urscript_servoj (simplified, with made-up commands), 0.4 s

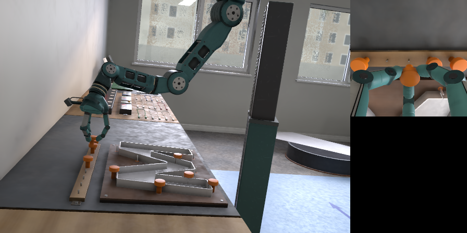R joints -31 27 74 29 -73 131, 479 305 90, 1 0 -100, -20 -98 0, 24, tips 0 -20 151, 20 11 152, -16 9 151. Torso joints 808. Base. Camera -10 1415 422, 17 -97 -19, -98 -19 11
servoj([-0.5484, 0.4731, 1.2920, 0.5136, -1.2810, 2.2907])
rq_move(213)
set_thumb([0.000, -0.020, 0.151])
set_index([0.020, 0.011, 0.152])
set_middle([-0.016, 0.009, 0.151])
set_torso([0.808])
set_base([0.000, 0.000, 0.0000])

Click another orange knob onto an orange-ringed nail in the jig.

servoj([-0.5497, 0.4751, 1.3070, 0.5100, -1.2973, 2.3018])
rq_move(239)
set_thumb([0.000, 0.007, 0.136])
set_index([-0.013, -0.008, 0.128])
set_middle([0.016, -0.009, 0.126])
set_base([0.000, 0.000, 0.0001])
